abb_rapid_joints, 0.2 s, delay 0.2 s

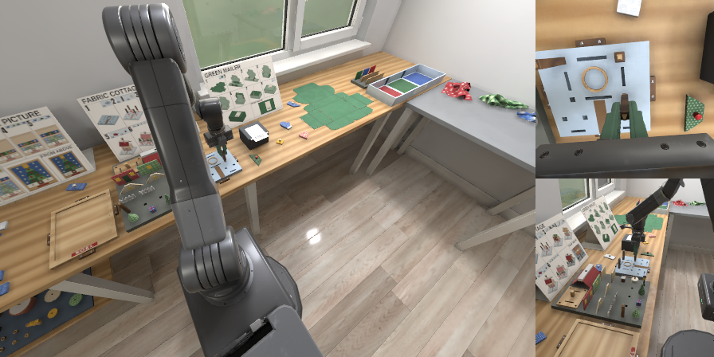R joints 17 47 86 0 47 -17, 531 -208 79, 0 1 -100, 1 -100 -1, 11. Torso joints 433. Base. Camera -106 -41 706, 51 -33 -80, -54 -84 0
MoveAbsJ [16.7,46.6,86.1,0.4,47.1,-17.4], vmax, fine, tool0;
g_MoveTo 10.9;
Set_torso [432.7];
Set_base [0.0,0.0,0.0];

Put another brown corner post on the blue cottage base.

MoveAbsJ [16.7,47.8,86.3,0.5,45.7,-17.4], vmax, fine, tool0;
g_MoveTo 1.2;
